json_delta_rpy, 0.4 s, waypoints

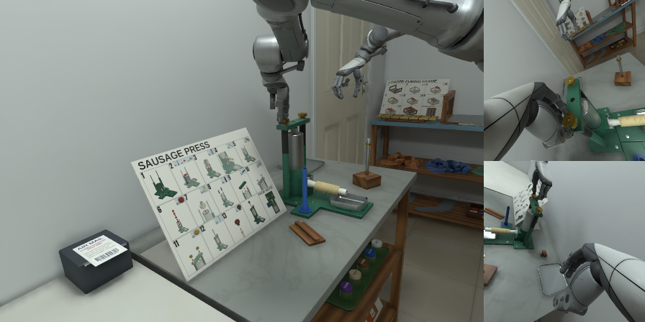R 615 -381 1053, 0 -1 -100, 71 70 -1, 45, tips 14 20 134, 25 81 135, 7 81 135, -11 43 71. L 652 65 1029, 1 1 -100, -41 91 1, 16, tips 16 -34 133, 24 -72 136, 6 -61 132, -11 -47 60. Base. Camera 108 899 1202, 63 -72 -30, -77 -64 -7

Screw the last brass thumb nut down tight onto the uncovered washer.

{"right": {"position": {"x": -0.9, "y": -0.6, "z": 0.4}, "rotation": {"roll": 0.1, "pitch": -0.1, "yaw": 0.0}, "thumb": {"thumb_x": 0.3, "thumb_y": 0.4, "thumb_z": -0.1}, "index": {"index_x": 0.5, "index_y": -0.3, "index_z": 0.0}, "ring": {"ring_x": 0.0, "ring_y": 0.0, "ring_z": 0.1}}, "left": {"position": {"x": -6.6, "y": -4.9, "z": 0.4}, "rotation": {"roll": -0.8, "pitch": 0.3, "yaw": -22.4}, "grip": 0.00, "thumb": {"thumb_x": 2.7, "thumb_y": -37.5, "thumb_z": -17.8}, "index": {"index_x": -1.2, "index_y": 25.8, "index_z": -10.0}, "middle": {"middle_x": 0.2, "middle_y": 3.9, "middle_z": -1.7}, "ring": {"ring_x": 0.0, "ring_y": 0.7, "ring_z": 0.3}}, "base": {"forward": -0.2, "left": 0.0, "turn_left": 0.0}}
